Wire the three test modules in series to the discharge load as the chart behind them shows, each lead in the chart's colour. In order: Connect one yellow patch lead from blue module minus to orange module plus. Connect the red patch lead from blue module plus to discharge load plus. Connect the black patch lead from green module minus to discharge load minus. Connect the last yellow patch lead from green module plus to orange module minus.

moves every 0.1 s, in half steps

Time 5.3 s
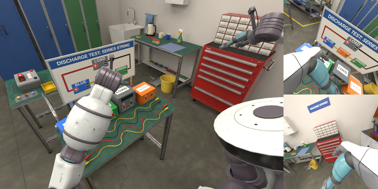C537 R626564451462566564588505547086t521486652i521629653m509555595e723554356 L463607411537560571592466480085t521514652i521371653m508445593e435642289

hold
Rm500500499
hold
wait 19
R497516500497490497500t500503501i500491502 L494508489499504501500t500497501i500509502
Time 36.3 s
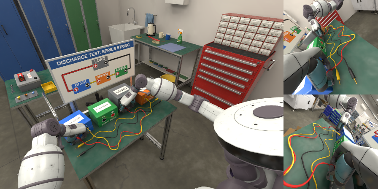C537 R475682440489598515420500441000t525544633i527570635m509556578e603664440 L409680375483598513437500422000t525456633i527430635m509444579e435659253

R501496499520502516500 L500498500518500519500
R501498499519500515500 L501498499515500519500
R500500500512500508500 L499498499509500511500
R500498500504500504500 L500500500
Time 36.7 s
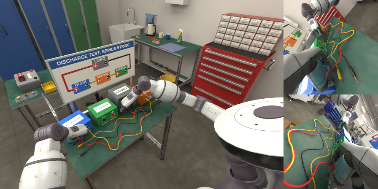C537 R474682440481595526419500441000t525543633i527570635m509556578e608666440 L409679376473594521437499422000t525457634i527430635m509444579e436661246

Lt500495498
Lt500494498i501506497
Lt500496498i501505497
Lt500495498i501506497
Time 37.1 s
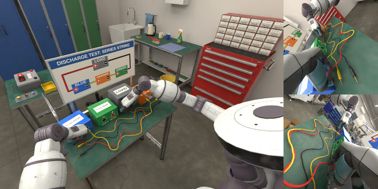C537 R474682440481595526419500441000t525543633i527570635m509556578e609666440 L409680376473594521437500422000t525457634i528430635m509444579e437661246

R499502501t500505498i501493496m500500501 L499500501500502500500t500493497i501507496
R499502501503502503500t500507498i501492496 L496500502501502501500t500492496i501508495
R496502504t501507497 L494502503501504501500t500491496i501509495
R495502506503500503500 L493502505501504501500t501489495i502511494
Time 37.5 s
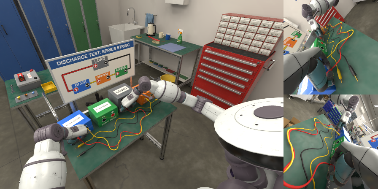C537 R474682441480594528419500442000t525543633i527570635m509556579e609667440 L409680376473594523436500424000t525456634i527430635m509444579e437661246

R492502509t501510496i502490494m500500499 L488502508t501487494i503512493
R491504513t501511495i503488493 L486502509501502501500t501485493i503514492
R489502515500498500500t501513494i503487492 L488502510t501484492i503515490
R491502513t501515494i503485491 L486502512500502500500t500483491i502517489
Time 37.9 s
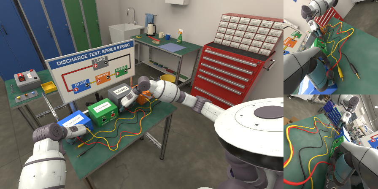C537 R473682442479594528420499441000t527543633i529569635m509556578e608667440 L407680377473593524434500424000t527456633i527429635m509444579e437661247

R491502513500498500500t499516493i501484490 L483502512500502500500
R489504515t500517492i503483489 L483502512500502500500
R489504515i504483489 L486504509
L488502508i504517490
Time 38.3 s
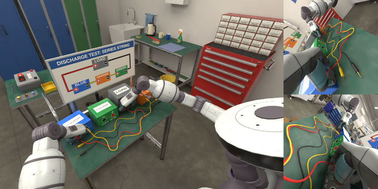C537 R472682443478594528420499440000t527544633i527570636m509556578e607667440 L406680378473593524433500425000t527456633i527430635m509444579e436662249

hold
hold
R497502506 L493502505
R500502503 L496502502
R500502500 L500502500
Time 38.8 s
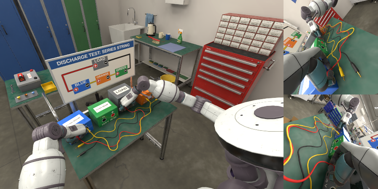C537 R472682443478594528420499440000t527544633i527570636m509556578e607667440 L406680378473593524433500425000t527456633i527430635m509444579e436662249

R503502497 L503502497
hold
Rt500514493i504484489 L501500499t500484491i503515491
Rt500513494i504485490 Lt500486492i503514492
L503500500t500489494i502511494m500500499
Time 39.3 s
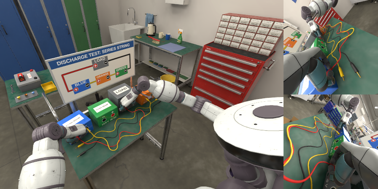C537 R472682443479594528420499440000t526544633i527570636m509556578e608667440 L406680377473593524434500425000t526455633i527429636m509444579e436662248

Rt500511495i503487492 Lt500491495i502509495
R500500500t500504499i501495498 L500500500t500497499i500503499m500501500
R500498503t501500500i500501500 Lt500501500i500499500m500500501
R501500501t501499500
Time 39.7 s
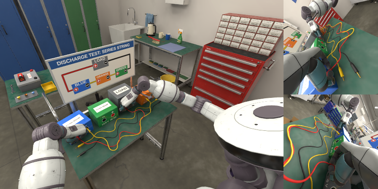C537 R472682443479594528420499440000t525544633i527570636m509556578e608667440 L406680377473593524434500425000t526456634i527429636m509444578e436662248

R501500499t500498500 L501502499t500501500i500499500
R504500496t500498500i500501500 L504502496t500501500i500499500
R507498493t500496500i499503500 L507498493t500503500i499497500
R514490485500504500500t500494500i499508499m500499504 L508494494500494500500t500507500i499492499m500501504
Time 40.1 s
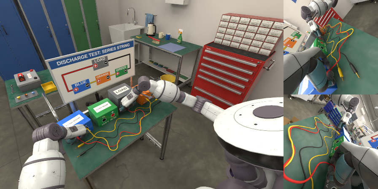C537 R473682442479594528420499440002t526541633i527572636m509556578e608667440 L407680377473593524434500425002t526458633i527427636m509444579e437662247

R519480479500510500500t499495500m500499507 L510492493501488499500t499505500i499493499m500500507
R533470473500518503500t499498500m500501509e534490510 L511488488503480497500i500496500m500500507
R546464471500524503500t499500500i500501500m500500508 L512484484504474496500m500500507e501488463
R556468481499528504500m500500507 L516480482503468494500t499500500i500501500m500501506
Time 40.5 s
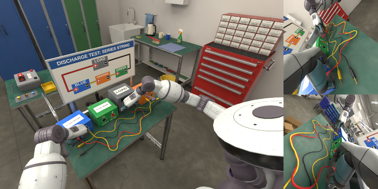C537 R480676437481593531413499450010t525537633i526579635m509555587e615665442 L409678374472594521444502417010t525463633i526420636m509444587e437660242

R556476495497528503500m500499505 L518480481503464494500m500501506
R551490509497530503500 L518486481504464496500
R542496517499532504500 L515486478504464496500
R546500524499532504500m500500501 L512486475505464494500
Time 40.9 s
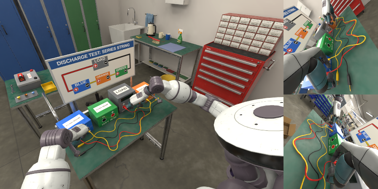C537 R491673438485593533404495471009t524537633i526579635m509554592e626666442 L413674370470594516468506405009t524463633i526421635m509446592e438658233

R555500529499532504500 L509486476505464494500
R559502533499532504500 L509492478503464494500
R559504536499532501500 L506492481503464494500
R558502537499532501500 L504496481504464496500
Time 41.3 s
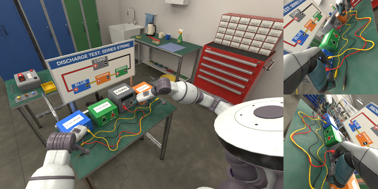C537 R503673445491593535400492494009t524537633i526579635m509554593e638666441 L415672365471595511495510401009t524463633i526421635m509446592e439656227

R558504535499532504500 L501498479504462496500
R559504533499532504500 L500498476503462494500e502492483
R561502534500534503500 L499498477503464494500e502492486
R559502536500534503500 L498502479503464497500
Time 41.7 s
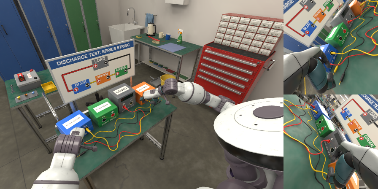C537 R516674452496593536402489519009t524537633i526579635m509554593e649666440 L415671360473596506523512403009t524463633i526421635m509446592e440655223

R558502535500532503500 L496506480503464497500
R558504535499532501500 L497510483503464494500
R556504533499532501500e538488494 L497510486503464494500
R544504529499534504500e528492496 L498512487501464496500
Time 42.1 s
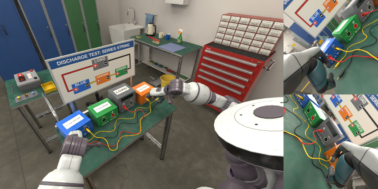C537 R529674460502594535410487541009t524537633i526579635m509554593e659664438 L414673356476597502548513413009t524463633i526421635m509446592e440657222

R536508525499534504500 L498516490501462496500
R538520530500530503500 L498530493501462496500
R540530537499528501500 L498544496501464496500
R537542537499526501500 L499548501501468496500
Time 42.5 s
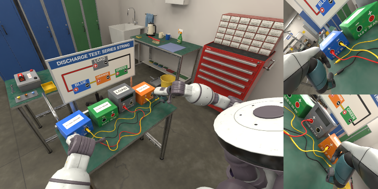C537 R538678466507594533422485561009t524537633i526579635m509554593e664665436 L414679354480598498570513430009t524463633i526421635m509446592e441662226

R527546533500522503500 L502542507503474497500
R515538525501516501500 L503534508501480499500e501520523
R509526517500512500500 L502524507499486499500
R503514506500506500500 L499512504
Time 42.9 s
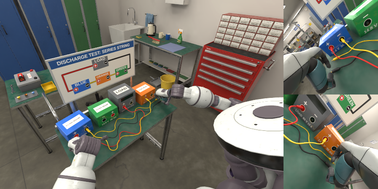C537 R542686472510594531431484571009t524537633i526579635m509554593e666668435 L414686355482598496581512442009t524463633i526421635m509446592e441666230

hold
hold
hold
L506502505
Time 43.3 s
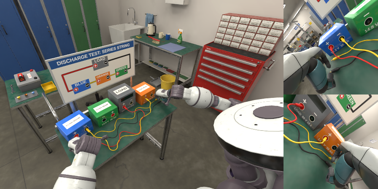C537 R542686472511594531431484571009t524537633i526579635m509554593e666668434 L414686355482598495581512442009t524463633i526421635m509446592e441667231

L510502512
L515504516500498500500
L516506518
L515512516501498501500
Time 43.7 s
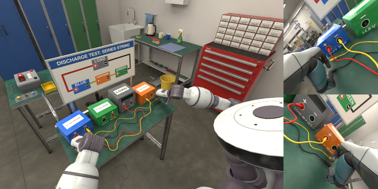C537 R542686472511594531431484571009t524537633i526579635m509554593e666668434 L417687358483598495581512443009t524463633i526421635m509446592e441669235

L510516512
L507518507
L501514501
L503508497496506502500
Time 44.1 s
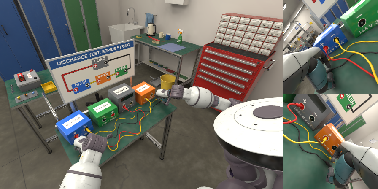C537 R542686472511594531431484571009t524537633i526579635m509554593e666668434 L418690360482598496582513444009t524463633i526421635m509446592e442671236

L504502493493512505500
L508502488492520506500
L509502487490524507500
L508500488492520506500
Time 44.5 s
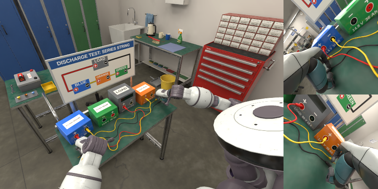C537 R542686472511594531431484571009t524537633i526579635m509554593e666668434 L420691358477597492573512433008t524462633i526421635m509446592e442669232

L505500491494514503500
hold
hold
L499500499500500500500
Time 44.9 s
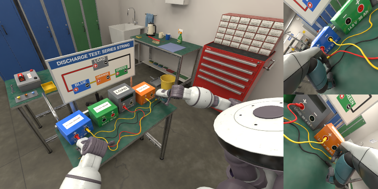C537 R542686472511594531431484571009t524537633i526579635m509554593e666668434 L420690357475596491569511428008t524462633i526421635m509446592e442667231

hold
Lt500501500
hold
R499502501
R494506503499502499500 L500500503497498500500
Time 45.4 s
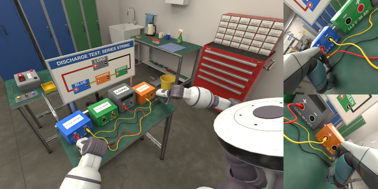C537 R542687472511594531431484571009t524537633i526579635m509554593e666668434 L420690357475596491569511428009t524462633i526421635m509446592e442667230

R489510503496504496500 L500500503497496500500
R483512506496504496500 L499500504494494500500
R483516506496502496500 L499502504494494500500
R489518503496502496500 L499500504493494499500
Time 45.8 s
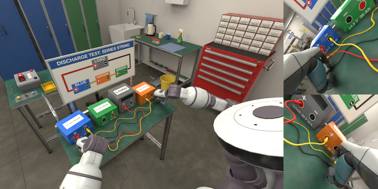C537 R539689473514595528433488573009t524537633i526579635m509554593e661670435 L420691357475596487571509430009t524463633i526421635m509446592e441668234

R494518500496504496500 L499500504493494499500
R500514497496504496500 L499500504493492499500
R504510496496504496500
R505504494494504495500 L500500503497496500500
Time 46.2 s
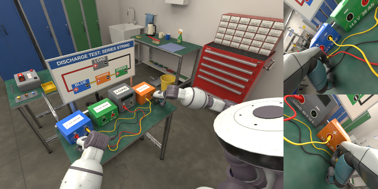C537 R539692472518595524434493575009t524537633i526579635m509554593e658672435 L420691358477596482574506433009t524463633i526421635m509446592e441669239

R504500496496504496500t499503500i500497500 L499500501497496500500t500497500i500503500
R503502497t500504500i501495500 L499502501t500495500i501505500
R500504500t500504500
R500502500t500503500i500495500 Lt500497500i501505500
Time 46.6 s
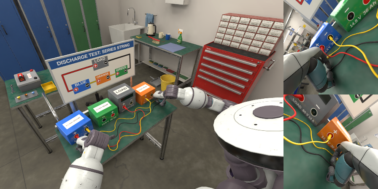C537 R540693471520595522436495576003t524541633i527575635m509554593e657672436 L420690358477595481576505435003t524459633i527425635m509446592e441669240

Rt500503500i500495500 Lt500498500i500505500
Lt500498500
Rt500503500i501495500 Lt500497500i500504500
Rt500499500i500499500 Lt500500499i500501500
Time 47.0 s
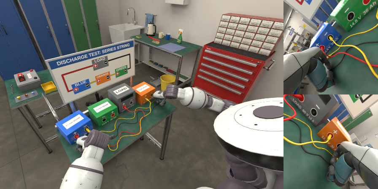C537 R540692471520595522436495576000t524543634i527571635m509554593e657672436 L420690358477595481576505435000t524457633i527429635m509446592e440669240

Rt500502499i500498499m500500499 L500504500t501497498i501504498m500500498
R500504500t501505497i501496497m500499496 Lt501494497i501507497m500501496
Rt501506497i501495497e501494501 Lt501493497i501507497
Rm500500496 Lm500500496
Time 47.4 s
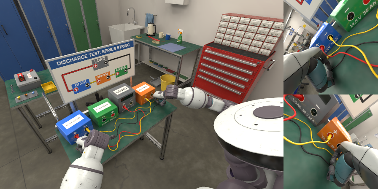C537 R540693471520595522436495576000t524543633i527571635m509554590e657671436 L420690358477596481576505435000t524457633i527430635m509446589e441669240

Rt501507497i501493497m500500496 Lm500500496
R500498500499498499500t501505498i501495498m500500496 L500500500500502500500t501491496i502509496m500500496
R500492500499496499500t501506497i501494498m500500496 L500494500499506499500t501490496m500500496
R500482500500492500500t501505498i501495498m500500496 L500486500499508499500t501491496m500500496
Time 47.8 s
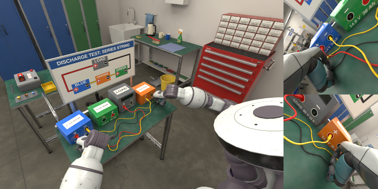C537 R540692471520596522435496576000t524543633i527570635m509554585e657670436 L420690358477596481574504433000t524457633i528430636m509446584e440669240

R500472500500488500500t500504498i500496498m500500496 L500474500500512500500t501494498i500506497m500500496e493478490
R501458501497484500500m500500496 L501460499500518497500t501495498i500505497m500500496
R503444500497478500500i501496498m500501497 L500444497500524497500m500499497
R497434497496472499500t501505498 L503434503500530494500
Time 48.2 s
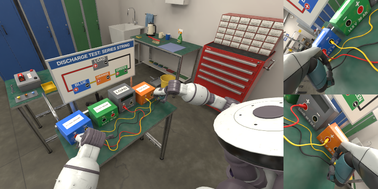C537 R540684471517596523426497567000t524543633i527570635m509554580e659666437 L420682358476596483566503425000t523457633i527430636m509446580e439664237

R491430492494466500500t501506497i501495497m500502498 L507430507500536494500t501493498i501507497m500498499
R481436488494464500500t501507497i501494497 L512436517500538494500t502492497i502508496
R475452483494464500500t501507497i501493496e489476512 L519454523500538494500t502491496
R468470479494464500500t501508497i501492496 L524468530498538493500t502491496i502509495
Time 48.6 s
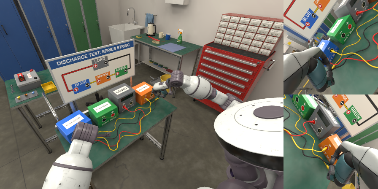C537 R536671469512596524412500547000t524544633i527570635m509556578e658661440 L423669361476596489543501410000t524456633i528430636m509444579e437659238

R465482476494464500500t502509496i502491495 L527482533498538493500t501490495i501510494
R459492473493464499500t501509496 L530490536500538494500
R452496469493466499500i502490495 L536498541500538494500i502510494
R448500465494466500500 L540500545500538494500t502491496e497504535
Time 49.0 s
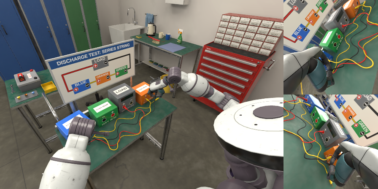C537 R527668463507597522402502522000t524544633i528570636m509556578e652661441 L429667369477597494516498401000t523456633i527430636m509444579e436659243

R446504464494464500500 L540502548501538493500
R446502464494464500500 L542502549501538493500
R446502464494464500500 L542502549498538493500
R448502465494464500500 L537502548498538493500
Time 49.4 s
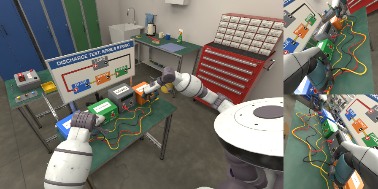C537 R515669455502598519400502496000t524544633i527570636m509556578e641663442 L438667380480598500488497401000t523455633i528430636m509444579e436661253

R451504471494464500500 L533504544500538494500
R457504476494464500500 L528508540500538494500
R462508482494464500500 L523508535500538494500
R460516485496466499500 L518516539500538494500
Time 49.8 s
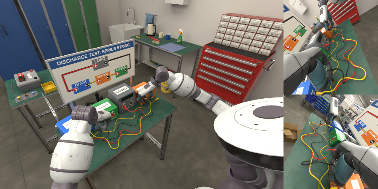C537 R506670449497599515405502469000t524544633i527570636m509556578e631664442 L444668388485599504461498408000t523455633i528430636m509444579e436663263

R449530488496466499500 L517528549500538494500
R445538492494466500500 L513538553498536493500
R450540500494468500500 L505540548500532494500
R463534504496474499500 L498536534500526497500
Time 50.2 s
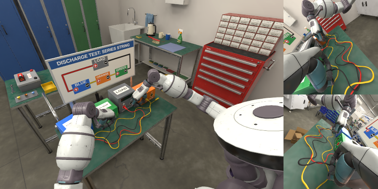C537 R495677448494599510416501447000t524544633i527570636m509556578e618667441 L447675399490599507438499422000t523455633i528430636m509444579e439666276

R475526504497482500500 L498528523500520497500
R486518503499488501500 L498516514500514497500
R494510503500494500500 L498510509500508500500
R497504503t502507497i501491495
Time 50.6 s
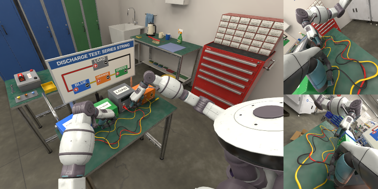C537 R491682448494599508422500438000t524544633i527570636m509556578e613668440 L447680403493599507429500429000t523455633i528430636m509444579e440667281

R499500501500498500500t502504499i501494497 L500502500500502500500t502492497i501509495
Rt502503499i501495497 Lt502495498i501506496
R500500500 L500500500500500500500t501496499i500505497
Lt502496499
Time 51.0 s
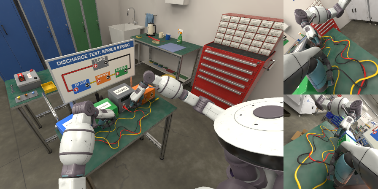C537 R491682449493599508422500437000t525544633i527570636m509556578e613668440 L447680403493599507429500430000t524456633i528430636m509444579e440667281

hold
R497500500 L499500501501498501500
R494500503499502499500 L497500506506496505500
R493500505499504499500 L496502507509494508500
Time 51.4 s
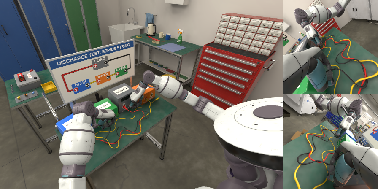C537 R491682449494600508422500438000t525544633i527570636m509556578e612668440 L446680403491599509430500429000t524456633i527430636m509444579e440667280

R493498505 L496502507509494508500
R493500505499502499500 L493500507506494505500
R493502507 L492500509503498503500
R493506510500500500500 L492502509501500501500
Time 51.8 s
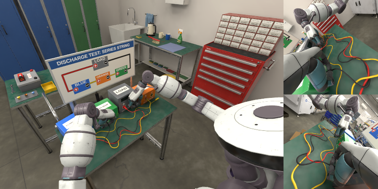C537 R489682450495600507421500439000t525544633i527570636m509556578e610667440 L445680405486598513432500427000t524456633i527430636m509444579e440668279

R495504512 L493502507
R496504507503500503500 L495502506501500501500e497494500
R497502503507500504500 L496502504503500503500
R499502501512500508500 L497500503506500505500
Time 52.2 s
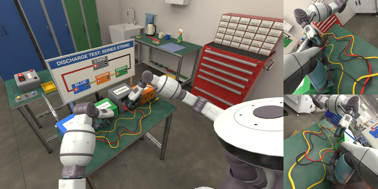C537 R488683451493599509421500439000t525544633i527570636m509556578e610668440 L444681406485598514432500427000t525456633i527430636m509444579e440668280

R499496501516500512500e528504502 L497500503509500508500t500495497i501506496
R501496501519502515500 L499498501510500510500t500494497i502507496
R500496500519500515500t500504499i501494497 L499498501509500511500t500493496i502508495
R500500500513500512500i501495497 L499498501506500508500t500491496i502509495
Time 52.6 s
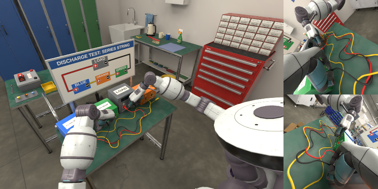C537 R488682452484596522421501439000t525543633i527570636m509556578e616669440 L443680407479596520432500427000t525456633i528430636m509444579e440669276

R499498499507500507500 Li501510494
Rt500505498i501494496 Lt499490496
R499500501t500506498i501493496 Lt500490496
Rt500505498i501494496
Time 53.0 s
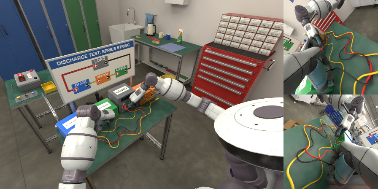C537 R488682452481595525421500439000t525543634i527570636m509556578e618670440 L443680407477595521432500427000t525456633i527430636m509444579e440669276

Rt500506498i501493496
Rt500507497i501492495
Rt501508497i502491495
Rt501509496i502490494
Rt500510496
hold
Rt501513494i503487492m500500501 Lt500487494i503513492
R497502503t502517491i504483489 L494500503500502497500t501483491i504517489
